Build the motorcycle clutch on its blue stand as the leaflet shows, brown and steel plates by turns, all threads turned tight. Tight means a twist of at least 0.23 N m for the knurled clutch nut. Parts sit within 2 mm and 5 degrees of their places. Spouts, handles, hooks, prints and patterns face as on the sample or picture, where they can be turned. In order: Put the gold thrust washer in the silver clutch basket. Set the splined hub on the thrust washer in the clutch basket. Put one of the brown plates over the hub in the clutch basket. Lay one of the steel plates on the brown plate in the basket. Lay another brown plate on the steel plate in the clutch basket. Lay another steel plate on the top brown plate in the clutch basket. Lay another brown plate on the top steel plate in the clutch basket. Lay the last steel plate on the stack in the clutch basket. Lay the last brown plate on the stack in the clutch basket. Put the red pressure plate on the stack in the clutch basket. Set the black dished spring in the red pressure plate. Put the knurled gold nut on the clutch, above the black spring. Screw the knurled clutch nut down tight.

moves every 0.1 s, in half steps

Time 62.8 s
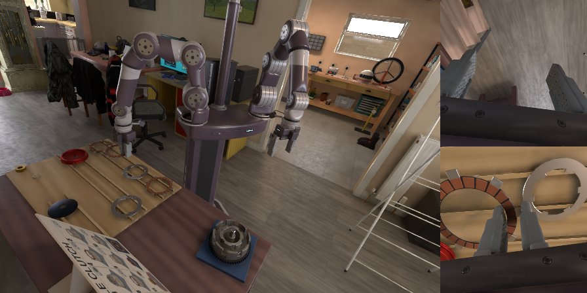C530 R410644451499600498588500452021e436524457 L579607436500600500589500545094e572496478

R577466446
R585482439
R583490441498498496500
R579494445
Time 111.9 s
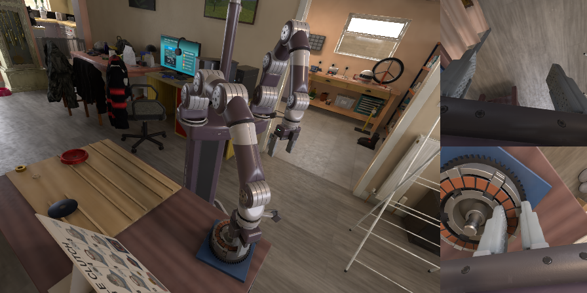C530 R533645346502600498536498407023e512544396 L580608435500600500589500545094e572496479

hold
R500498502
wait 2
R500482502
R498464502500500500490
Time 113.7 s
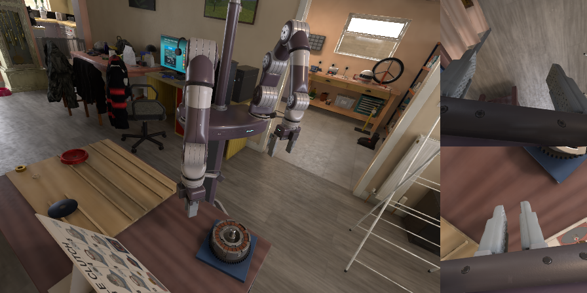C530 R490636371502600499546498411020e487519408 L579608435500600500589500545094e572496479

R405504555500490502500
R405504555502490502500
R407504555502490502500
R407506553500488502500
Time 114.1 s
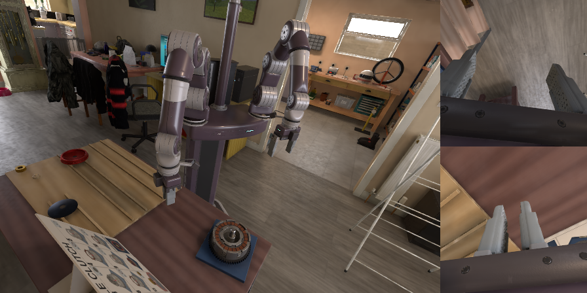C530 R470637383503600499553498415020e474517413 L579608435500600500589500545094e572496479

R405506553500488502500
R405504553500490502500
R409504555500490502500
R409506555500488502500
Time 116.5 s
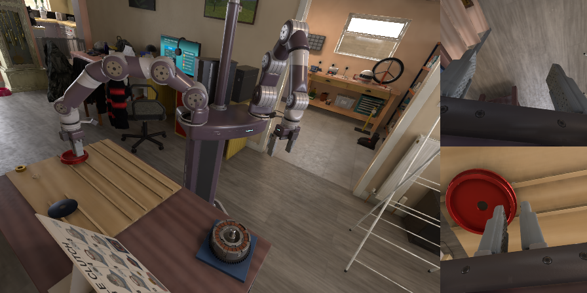C530 R357649448501600500582500442020e409547454 L579607436500600500589500545094e572496479

R498514502
hold
hold
hold
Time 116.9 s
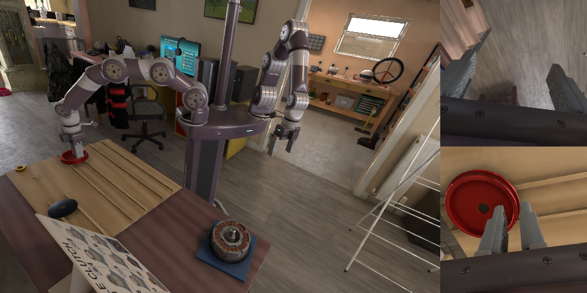C530 R356651448500600500582500442020e409548454 L579607435500600500589500545094e572496479

hold
hold
R502498498
hold
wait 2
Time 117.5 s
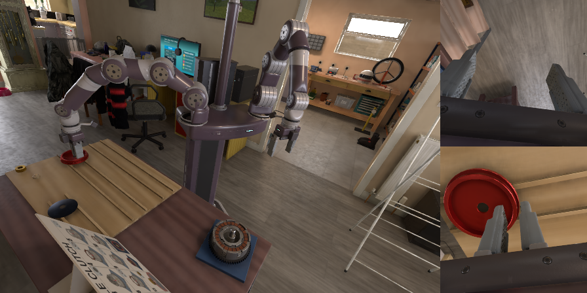C530 R356651448500600500582500442020e409548454 L579607435500600500589500545094e572496479

R502508500
R502518500
R502522500
R502522500498500502500
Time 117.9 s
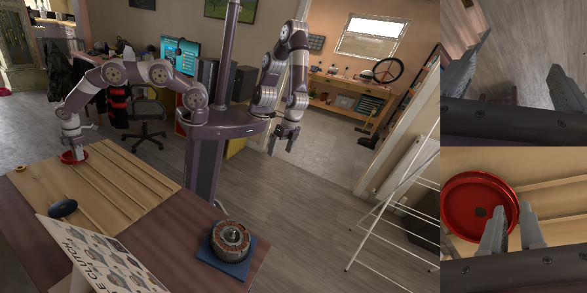C530 R356655448500600500582500442020e408551453 L579607435500600500589500545094e572496479

R502518500
R502512502
R502504500500500500500
R502500500
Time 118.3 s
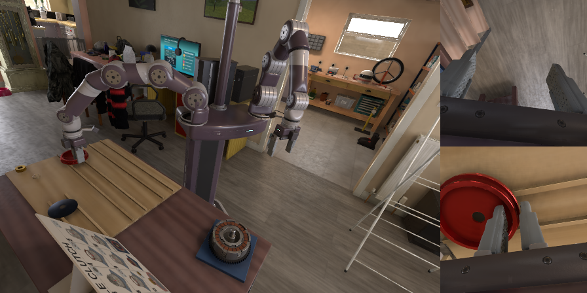C530 R356658448500600499582500442020e408553454 L579607435500600500589500545094e572496479

hold
R502498500500500500480
hold
hold
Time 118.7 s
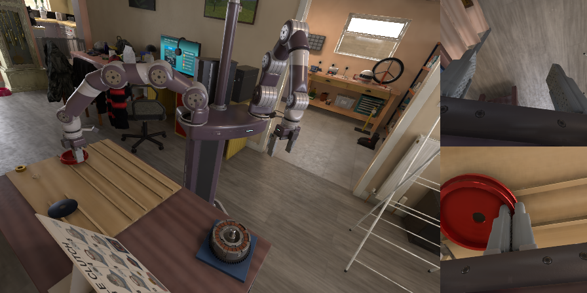C530 R356658448500600499582500442007e408554454 L579607435500600500589500545094e572496479

hold
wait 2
R502480502
R502462500
R508438496
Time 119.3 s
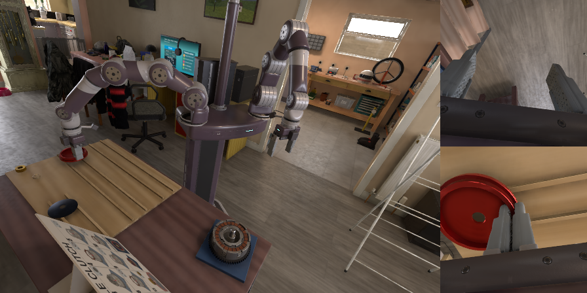C530 R357653448500600499582500442007e408550454 L579607435500600500589500545094e572496479

R524426491
R547430477
R572446464
R590466455
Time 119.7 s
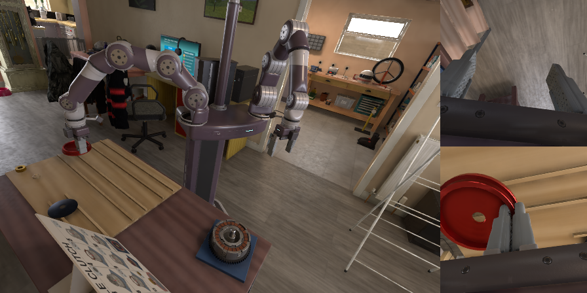C530 R368640442499600499582500442007e415535451 L579607436500600500589500545094e572496479

R595482453
R597490450
R599492450
R601492450
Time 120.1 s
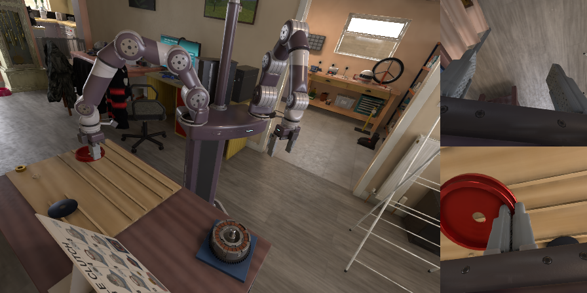C530 R388638431499600500582500442007e426525444 L579607435500600500589500545094e572496479

R601492450498500498500
R599492450
R599492450498500498500
R599494450
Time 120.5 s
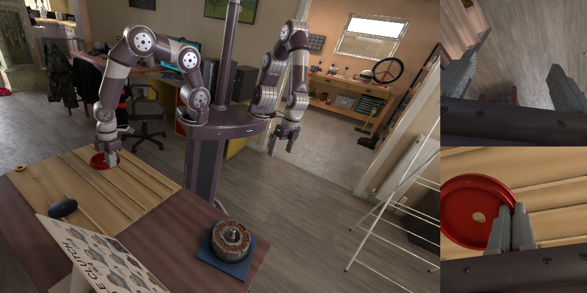C530 R409637420500600499582500442007e436519437 L579607435500600500589500545094e572496479

R599494452
R599492452500500496500
R599492452
R597492452
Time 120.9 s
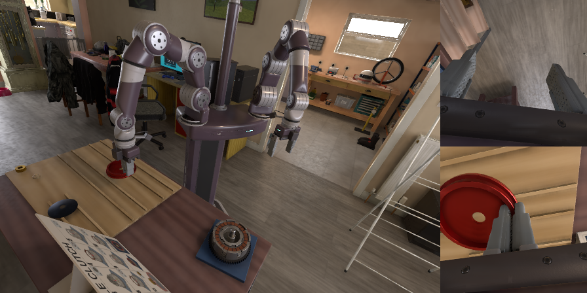C530 R430636409501600499582499442007e448515430 L579607435500600500589500545094e572496479

R595492453
R594494455
R592494455
R590492455500500498500
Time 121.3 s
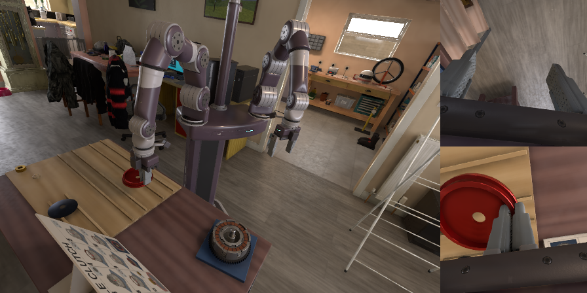C530 R449635398501600499581499442007e460514423 L579607435500600500589500545094e572496479

R590492457
R594492455
R596492455500500498500
R597492452
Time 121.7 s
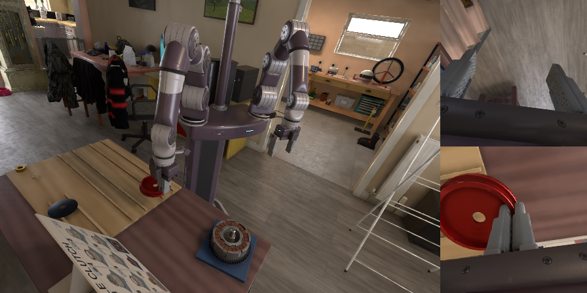C530 R469634388501600500581499442007e473513417 L579607435500600500589500545094e572496479

R597494452
R599494452
R599492452500500500500
R599492450
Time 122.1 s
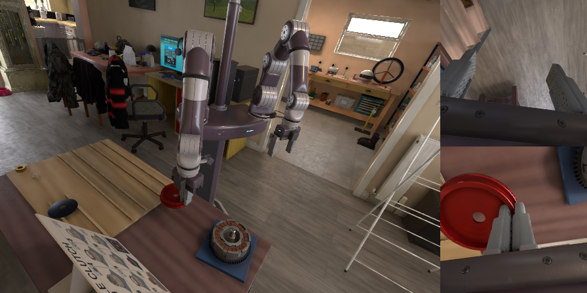C530 R490633377501600500581500442007e486515412 L579608435500600500589500545094e572496479

R599492450500500500500
R599494452
R599494452498500502500
R597496452
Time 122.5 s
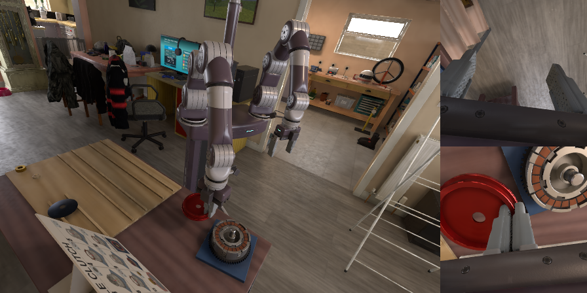C530 R511632366499600500581501442007e498520408 L579608435500600500589500545094e572496479

R597496452
R599498452
R597500452
R584502459
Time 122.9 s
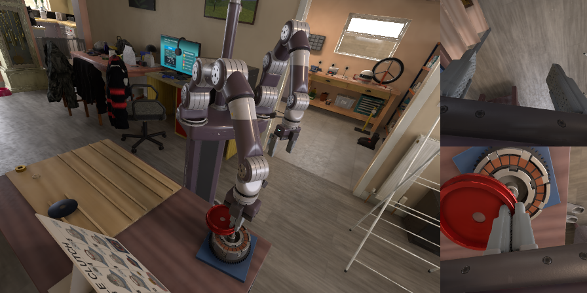C530 R531633355499600501581501442007e510529403 L580608435500600500589500545094e571496479

R566504468
R541508480
R520512491
hold
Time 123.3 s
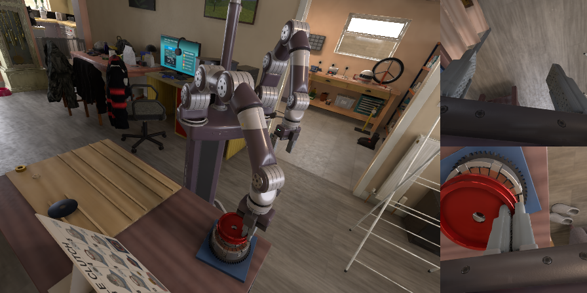C530 R539635351499600500581500442007e515536401 L580608435500600500589500545094e571496479

hold
R500498502
R500498502
hold
hold
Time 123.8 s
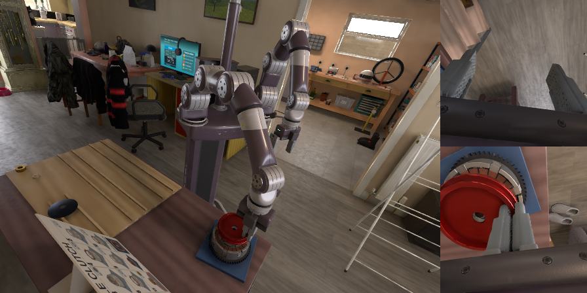C530 R539635351500600500581500442007e515536401 L580608435500600500589500545094e572496479

R498496504
hold
R498496504
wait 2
R498498502502498500500
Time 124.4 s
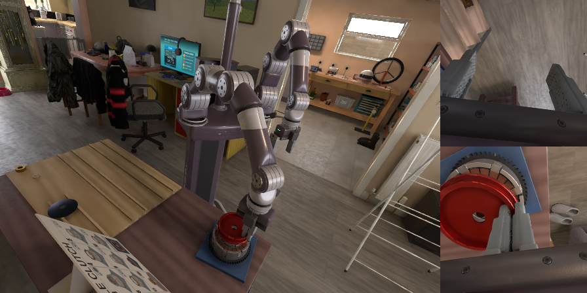C530 R539635351500600500581500442007e515536401 L580608435500600500589500545094e572496479

R498502500
R498504500
R500506502
R500512504
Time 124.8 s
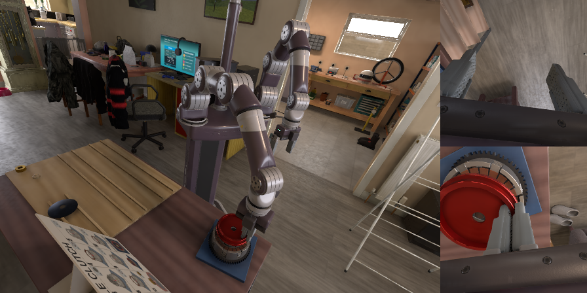C530 R538637351500600501582501443007e515537400 L579608435500600500589500545094e572496479

R500518504
R500522502
R498524502
R498520502
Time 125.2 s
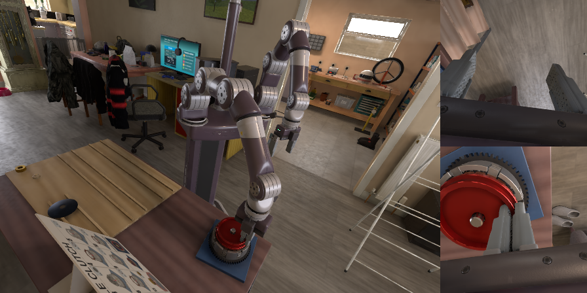C530 R539642351500600501582501443007e515541399 L580608435500600500589500545094e571496479

R498512502500500500510
hold
R500498502
hold
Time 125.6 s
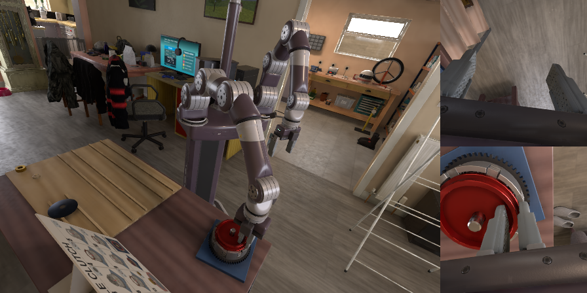C530 R538644351500600501582501443017e516542399 L579607435500600500589500545094e571496479

hold
hold
R498482502500500500540
R496464504500500500540
R488454505500500500540
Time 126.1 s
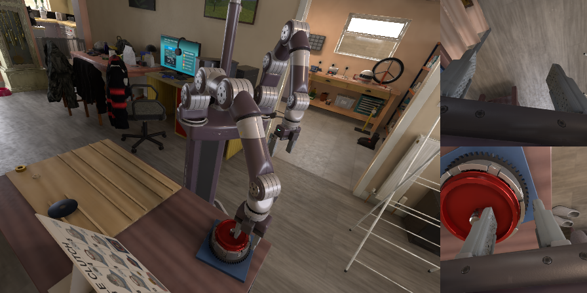C530 R538640351500600501582500443057e515539399 L580608435500600500589500545094e572496479

R472454508500500500537
R443468511
R415488517
R401502518
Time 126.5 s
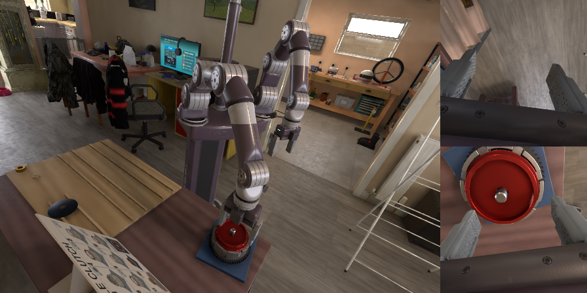C530 R527634353500600500582500443094e508531401 L580608435500600500589500545094e572496479

R395506520
R393506520
R391506520
R391508520
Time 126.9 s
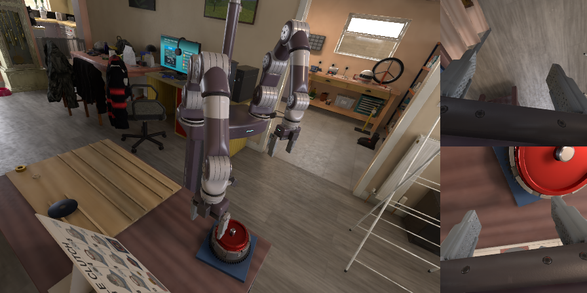C530 R504636358501600501582500443094e495526402 L579608435500600500589500545094e572496479

R393508520
R393508520
R391508520
R391508520
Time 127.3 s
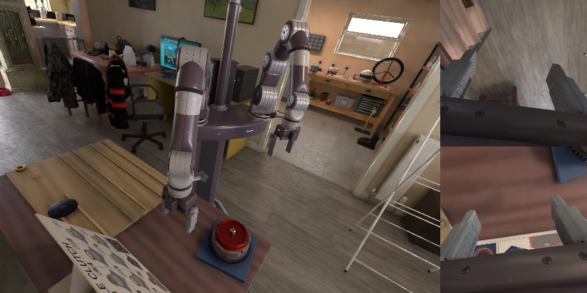C530 R481638362501600501582500443094e482525403 L579608435500600500589500545094e572496479

R391506520
R393506520
R393508522
R391508522
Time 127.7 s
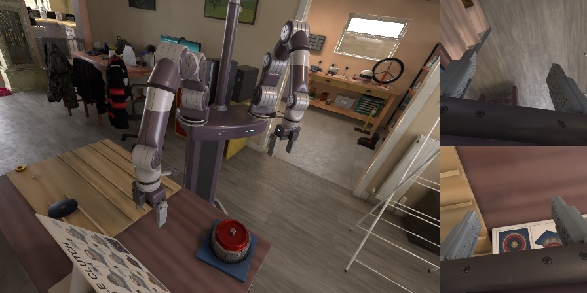C530 R458640366501600501582500443094e468525404 L579607435500600500589500545094e572496479

R391508520
R393508520
R393508520
R391506520
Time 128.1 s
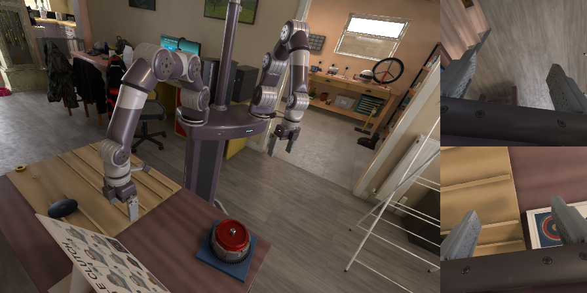C530 R434642371501600501582500443094e454529407 L579608435500600500589500545094e572496479

R391506520
R391506520
R391506520
R391508520
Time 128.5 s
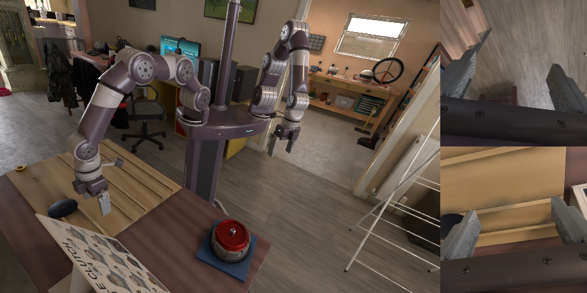C530 R411644375501600501582500443094e440534410 L579607435500600500589500545094e572496479

R393508520
R393510520
R395516520
R409524517
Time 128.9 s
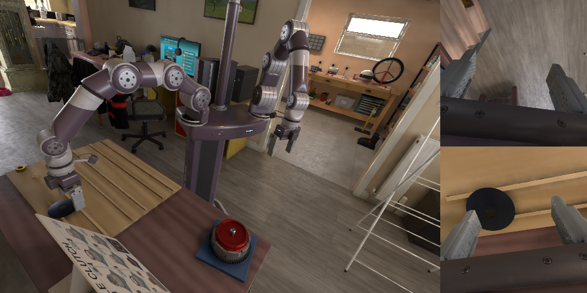C530 R388646380501600501582499443094e428544414 L579607435500600500589500545094e572496479

R431530514
R460530508
R484526503
R498514500
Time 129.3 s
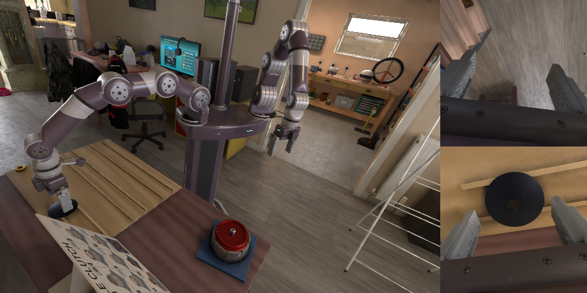C530 R378653381501600501582500443094e423555415 L579607435500600500589500545094e572496479

hold
R502500502
hold
R500498502
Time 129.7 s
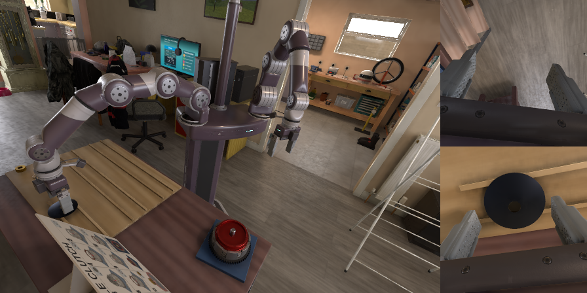C530 R378654381500600501582500443094e423555415 L579607435500600500589500545094e572496479

hold
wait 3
R502508500
R502520500
R502524502498502500500
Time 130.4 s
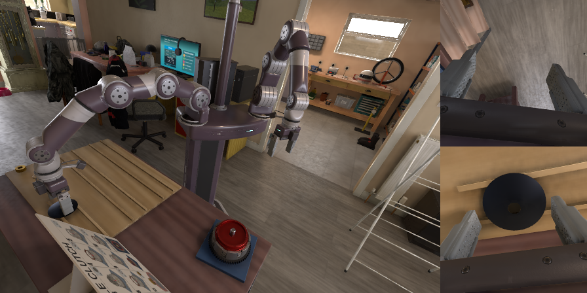C530 R378656381500600501582500443094e422557415 L579607435500600500589500545094e572496479

R502520502
R502514502500500500500
R502508502
R502504500
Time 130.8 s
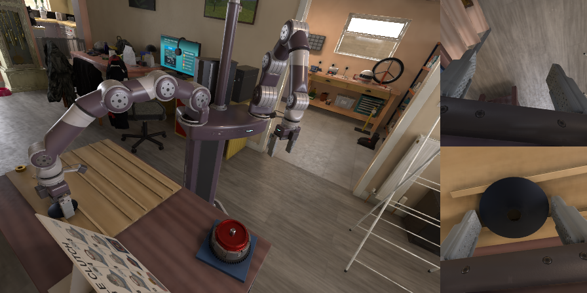C530 R378660381500600500582500442094e422560414 L579607435500600500589500545094e572496479

hold
R502498502
R502496502500500500460
R502496502500500500460
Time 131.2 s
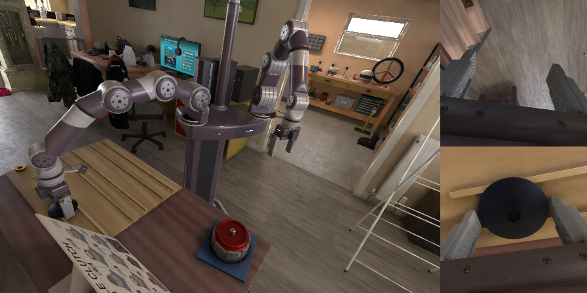C530 R378660381500600500582500442086e422561414 L579607435500600500589500545094e572496479

R500498502500500500460
R500498502500500500490
R502498502500500500490
R502498502498500500490
hold
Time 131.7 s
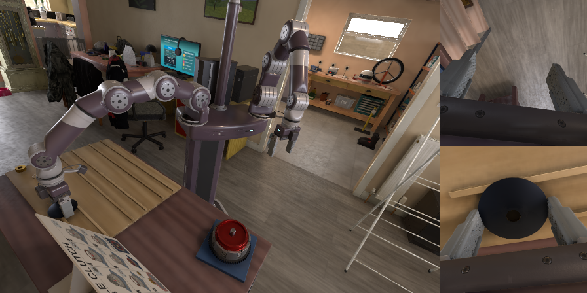C530 R378660381500600500582500442085e422560414 L579607435500600500589500545094e572496479

R502498502500500500500
hold
hold
R500498502
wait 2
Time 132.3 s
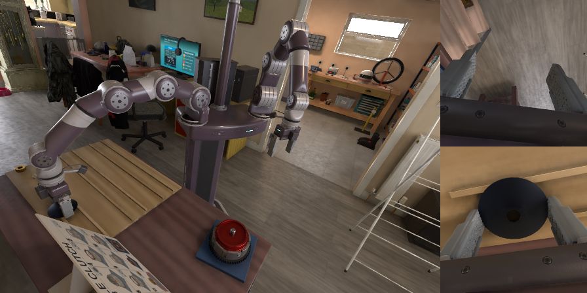C530 R378660381500600500582500442085e422561414 L579607435500600500589500545094e572496479

hold
R502480502
R504462502
R510438501
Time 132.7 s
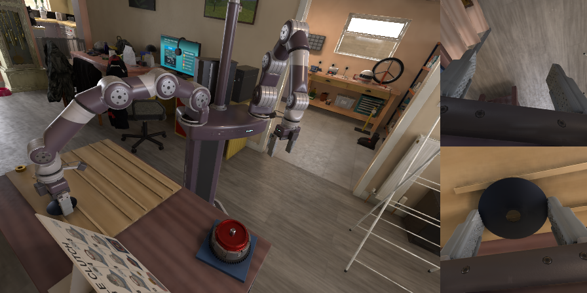C530 R379655381500600500582500442085e423557415 L579607435500600500589500545094e572496479

R524424499
R554430493
R582446489
R600466488
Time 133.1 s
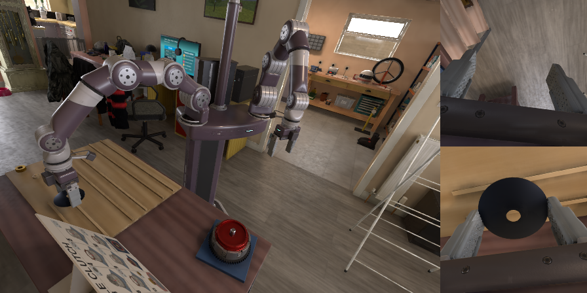C530 R391642379499600500582500442085e429541414 L579607435500600500589500545094e572496479

R607480488
R611488488
R611490486
R611490486
